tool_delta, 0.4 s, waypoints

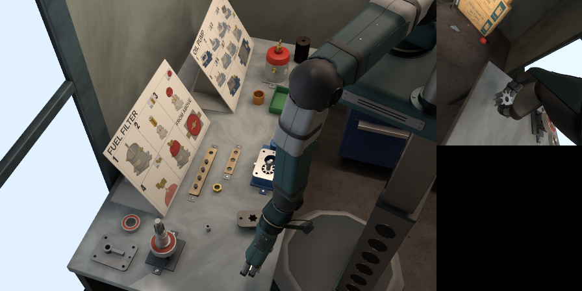R 70 1136 516, -13 99 9, -57 0 -82, 28, tips 16 25 124, 23 68 125, 7 69 125. Camera 1207, -2 77 64, 100 2 0

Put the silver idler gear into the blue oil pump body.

R458413482503501516485t501512497i499493498m499494498
